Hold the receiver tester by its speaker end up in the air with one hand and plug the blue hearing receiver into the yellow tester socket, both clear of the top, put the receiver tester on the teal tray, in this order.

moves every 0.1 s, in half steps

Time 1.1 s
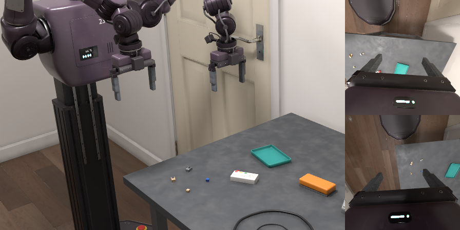C524 R463659649500600500583500555110e391551655 L537682711500600500583500555110e526586780

R497498501500500500460 L497498501500500500460
R501504503498504495460 L500510500495500497460
R509514504495512487460e500512471 L504530500487502494460
R521526507491524476500e499526445 L505554489480506491460
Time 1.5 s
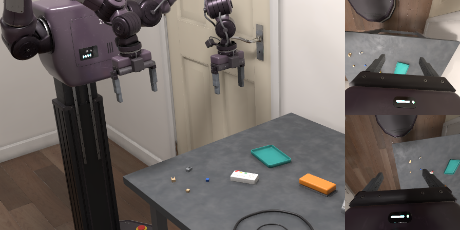C524 R465661650507600497587496549100e391552653 L538687710502600493584502554085e525588782

R535540510489538462460e506530443 L502578468473512487460
R539546511490542456460e518526462 L495580449475518486460
R539542511493540457460e528522478 L486564436485522489460
R536538512495536458460e538520489 L481550432492522490472
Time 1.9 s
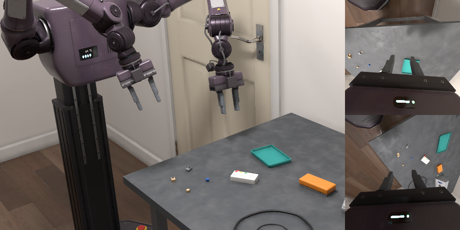C524 R474671652534593484593470522043e394558644 L537703698508597478591501541034e531602782

R526530510498526466467e536516494 L484532444497516492500
R516520508501518474500 L486516463500512496500
R512516508501514478500 L484510468502512496500
R511516505500514480500 L483510466503512497500e500590456
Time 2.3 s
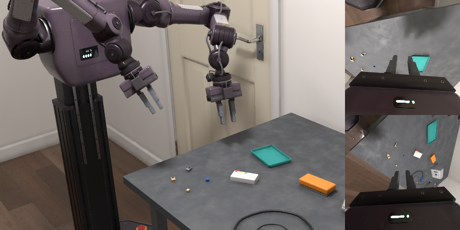C524 R479676654549584478587452509017e401561642 L534707689509597477595499532028e533636779

R514516504500514480500 L484510464503510497500e505560452
R515516505501516478500 L485510462502510496500e508536455
R519520507504518473500 L479512455503514499500e517514444
R520522509504518469500 L477510450505516498500e525498432
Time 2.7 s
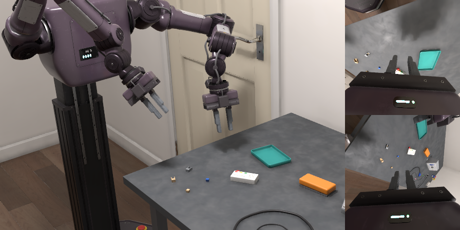C524 R483681655561575473577436497017e409565643 L530710679508597479598497522028e535645768

R519524507504518469500 L478508448507516499500e524492425
R521524507505518469500 L475508444507516499500e520490419
R520522509506516468500e552566482 L469510433509520500500e518486405
R520522509507516466500e544588461 L465510424511522501500e513480387
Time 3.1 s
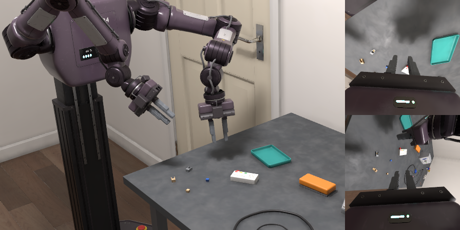C524 R488686656573560467558420485017e421576642 L524713666506599484600495507028e539642749

R516518508507512470500e535584463 L461510414513524500500e504476372
R510512507504508478500e523564475 L456510405516524503500e488472360
R505506504502506486500e513538486 L454512408515520505500e474468365
R500502504 L461514422514516504500e465470380
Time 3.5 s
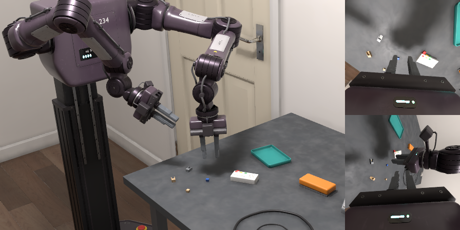C524 R491689657579550464545413479017e426591636 L515716645501600496600498490028e537636720

L472516445510508502500e468474412
L483518470505502503500e477480445
L492512488
L497504497
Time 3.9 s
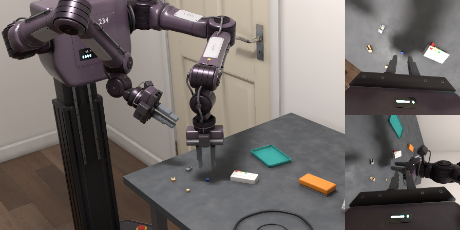C524 R491689657579550464545413479017e427592636 L513720639500600500599500488028e532632707

hold
hold
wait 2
L496498500
R494496504 L495496502
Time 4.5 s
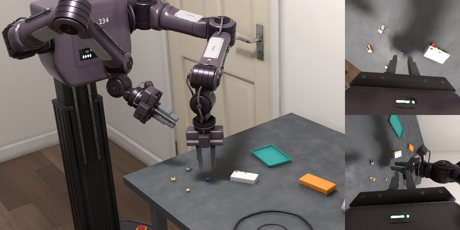C524 R491689657579550464545413479017e427592636 L513720639500600500599500488028e532632707

L495496502
hold
hold
L497504497501506498500
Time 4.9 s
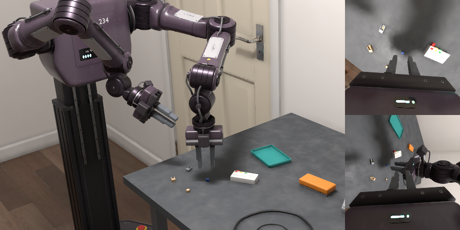C524 R491689657579550464545413479017e426592636 L512720639500600500599500488028e532632707

L496514494501512498500e491494482
L495528491500512500500e489490477
L496536489500508500500
L497536492500504500500
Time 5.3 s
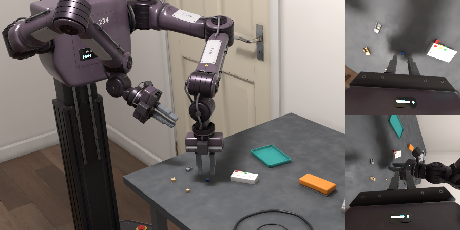C524 R491689657579550464545413479017e426592635 L512726637500600500598500480028e530631703

L495532497500502500500
L498524499
L497514501
L497504501
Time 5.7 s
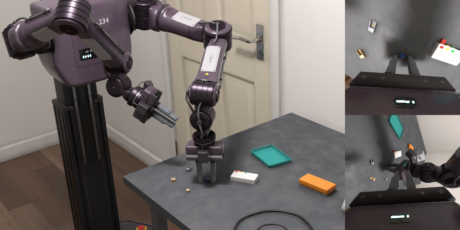C524 R491689657579550464545413479017e426592635 L512731636500600500598500480028e528634702

L497500501
hold
hold
L497498501500500500495
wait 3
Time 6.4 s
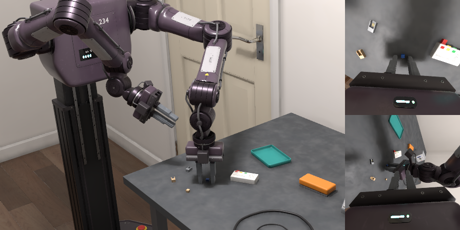C524 R491689657579550464545413479017e426592635 L512732636500600500598500479024e528634702

L497498501500500500495
hold
L497498501500500500495
hold
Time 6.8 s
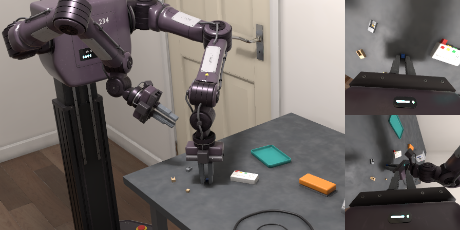C524 R491689657579550464545413479017e426592635 L512732636500600500598500479014e528634702

L497498501500500500496
hold
L499498502498500499497
hold
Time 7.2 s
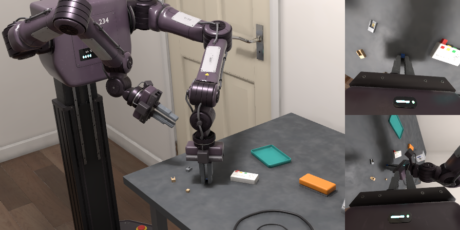C524 R491689657579550464545413479017e426592635 L512732636500600500598500479009e529634702

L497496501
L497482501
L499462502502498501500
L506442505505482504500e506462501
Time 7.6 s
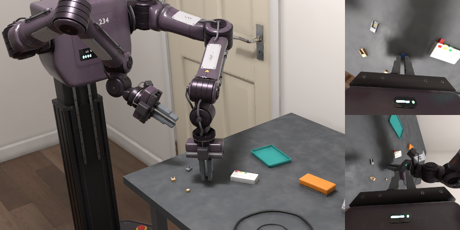C524 R491689657579550464545413479017e426592635 L512728636500600500598500480009e529633703

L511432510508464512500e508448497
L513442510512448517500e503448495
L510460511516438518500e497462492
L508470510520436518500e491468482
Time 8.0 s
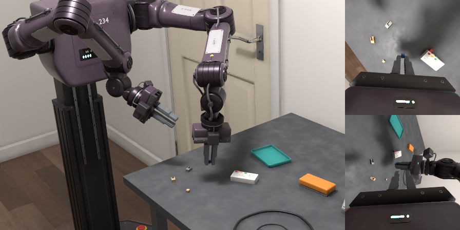C524 R491689657579550464545413479017e427592635 L515716638487599506598511518009e531622703

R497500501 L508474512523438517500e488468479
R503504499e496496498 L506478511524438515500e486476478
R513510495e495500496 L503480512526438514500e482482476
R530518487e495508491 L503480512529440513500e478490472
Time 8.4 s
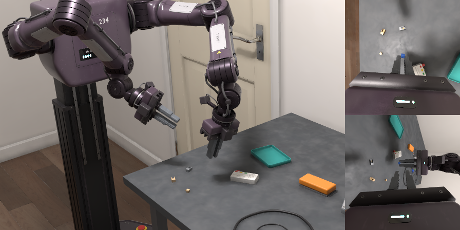C524 R492690657579550464545413479017e426592635 L517711641470594514576515563009e529616700

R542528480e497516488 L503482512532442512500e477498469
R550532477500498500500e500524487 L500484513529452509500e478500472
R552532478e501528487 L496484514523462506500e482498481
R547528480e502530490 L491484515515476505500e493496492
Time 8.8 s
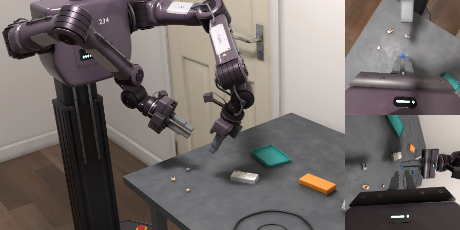C524 R504697651579550464546413480017e426599632 L518707643457588520546503589009e526615696

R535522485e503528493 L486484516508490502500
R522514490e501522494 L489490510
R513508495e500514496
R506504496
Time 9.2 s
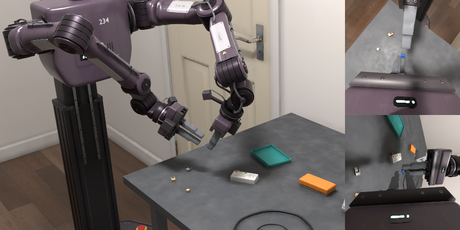C524 R510701649579550464546413480017e426604630 L516705645455587521542500591009e526613697

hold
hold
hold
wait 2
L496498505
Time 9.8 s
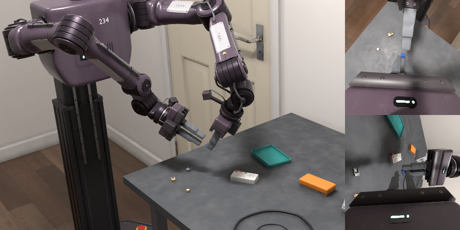C524 R511701648579550464546413480017e426604630 L516706645455587521542500591009e526613697

L496500505
hold
hold
hold
R500500500502502501500e494508493
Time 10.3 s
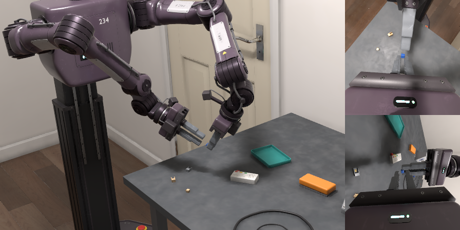C524 R511701648579550464546413480017e426604630 L516706645455587521542500591009e527614697

R503502499503502503500e491516487
R506504496e494520489
R509506495502500501500e497518492
R511506496
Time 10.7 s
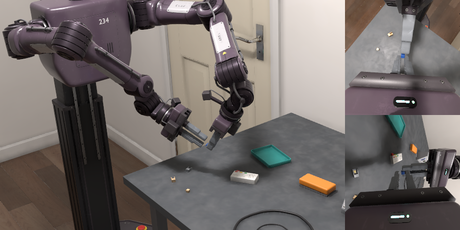C524 R512703648578552464547415478017e425608628 L516706645455587521542500591009e527614697

R511506496
R507504499
R503502497
hold
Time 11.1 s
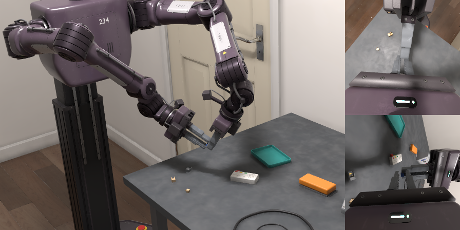C524 R515704647578552465547414478017e426609628 L516706645455587521542500591009e527614697

hold
R497498501500500500483
hold
hold
hold
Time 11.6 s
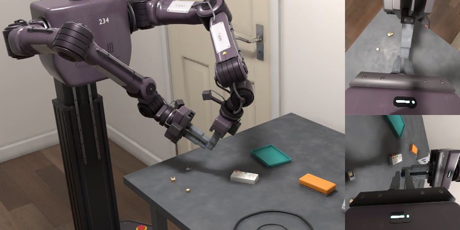C524 R515704647578552465547415478009e426609628 L516706645455587521542500591009e527614697

R497498501
hold
hold
hold
L497498503500500500511
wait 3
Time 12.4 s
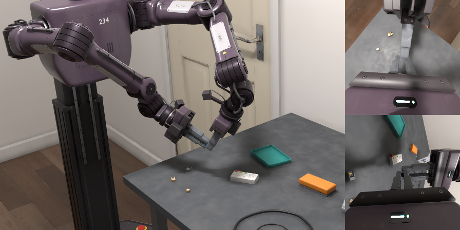C524 R515704647578552465547415478008e426609628 L516706645455587521542500591020e527614697

hold
hold
R492496503 L504498500
R486490507 L519500493
